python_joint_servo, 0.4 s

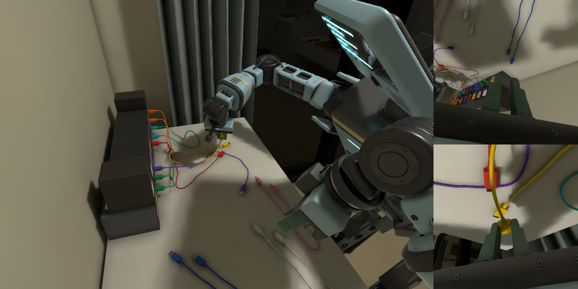R joints 145 69 -122 108 81 -104 154, 429 -493 848, -23 -45 -86, 89 -46 0, 18. L joints 132 48 -62 112 -77 91 -165, 488 159 1091, 30 -41 -86, 80 60 -1, 14. Torso joints 323. Base. Camera 667 404 1433, -19 -81 -56, -97 25 -2
right.servo_j([2.527, 1.197, -2.133, 1.880, 1.406, -1.820, 2.684])
right.gripper.move(0.018)
left.servo_j([2.305, 0.837, -1.076, 1.948, -1.348, 1.580, -2.874])
left.gripper.move(0.014)
torso.move(0.323)
base.move(0.000, 0.000, 0.000)

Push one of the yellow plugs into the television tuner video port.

right.servo_j([2.514, 1.064, -2.121, 1.956, 1.311, -1.705, 2.450])
right.gripper.move(0.009)
left.servo_j([2.306, 0.837, -1.075, 1.948, -1.347, 1.580, -2.874])
